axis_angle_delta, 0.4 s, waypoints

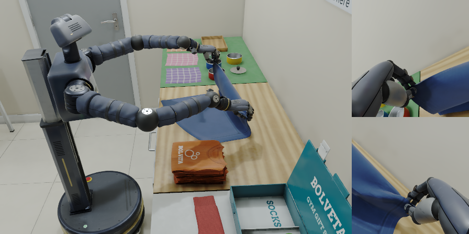R 812 -286 239, 40 2 -92, 91 4 40, 1, tips 17 45 122, 21 62 126, 4 60 125, -13 54 122, -28 56 109. L 791 139 344, 40 2 -92, -92 -4 -40, 0, tips 17 -44 122, 21 -59 126, 4 -57 125, -12 -52 122, -27 -54 110. Base. Camera 298 -1413 1052, 13 82 -55, 98 -19 -5

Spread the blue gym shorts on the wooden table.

right position: -2.5 -0.3 -0.1; rotation: 0.06 -0.99 -0.10 4.7; gripper: 0.0; thumb: 0.2 2.4 -1.2; index: -0.1 -1.9 -0.7; middle: 0.1 -1.1 -0.5; ring: 0.0 0.1 0.0; little: 0.0 0.0 0.0
left position: -4.3 -0.3 -0.9; rotation: 0.08 -0.92 0.38 2.7; thumb: 0.3 -2.4 -1.3; index: -0.1 1.9 -0.8; middle: 0.0 0.8 -0.4; ring: 0.0 0.0 0.0; little: 0.0 0.0 0.0
base: 0.0 0.0 0.0
